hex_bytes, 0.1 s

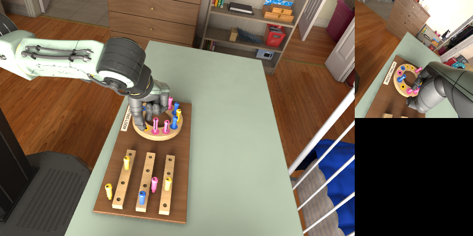R -25 480 466, 6 99 -9, 37 6 93, 10, tips 19 35 149, 21 77 150, 8 52 88, -13 49 79. Camera 582, 9 70 71, 99 -13 0

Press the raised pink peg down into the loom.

80D7F486A8428BD80AEA4800800800800800800800800800800800800
